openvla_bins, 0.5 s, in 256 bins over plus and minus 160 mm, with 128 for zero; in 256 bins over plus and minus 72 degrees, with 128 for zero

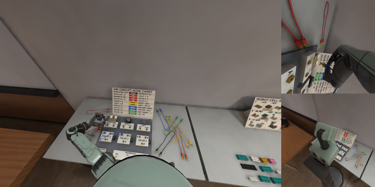R -310 235 872, 86 12 50, -32 -65 70, 0, tips 24 42 129, 25 67 131, 8 54 75, -13 52 67. Base. Head 3 44. Camera 889, 0 -72 -70

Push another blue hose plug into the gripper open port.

134 145 136 127 131 120 1 128 128 128 127 129 129 128 128 128 128 128 128 128 128 128 128 128
